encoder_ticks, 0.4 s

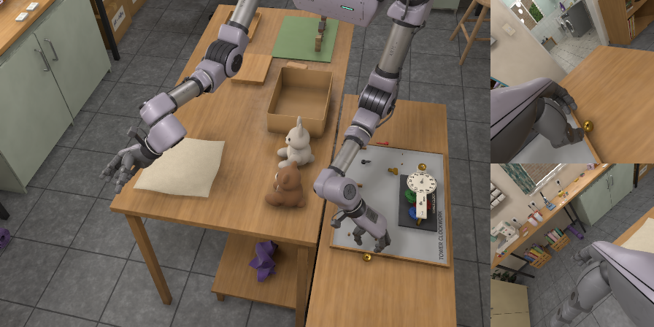R joints 48 -1 53 140 68 -34, 774 -276 354, 87 -8 -49, -31 -86 -40, 96, tips 15 -12 123, 26 105 124, 5 106 125, -16 106 122, -40 102 103. L joints 9 -4 63 -41 -83 110, 419 343 81, 0 0 -100, 17 -98 0, 36, tips 15 -21 124, 23 -72 126, 5 -72 125, -11 -40 66, -27 -38 59. Torso joints 675. Base. Camera 1211 526 1305, -53 -41 -74, -56 83 -6
2595,2033,2651,3637,2827,1659,96,15,-12,123,26,105,124,5,106,125,-16,106,122,-40,102,103,2154,2003,2763,1587,1105,3301,36,15,-21,124,23,-72,126,5,-72,125,-11,-40,66,-27,-38,59,675,0,0,2048

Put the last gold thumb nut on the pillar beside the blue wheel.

2595,2033,2651,3637,2827,1659,96,15,-12,123,26,105,124,5,106,125,-16,106,122,-40,102,103,2182,2012,2628,1579,1197,3357,31,15,-24,124,23,-70,125,5,-70,126,-11,-40,67,-27,-38,60,675,0,0,2048
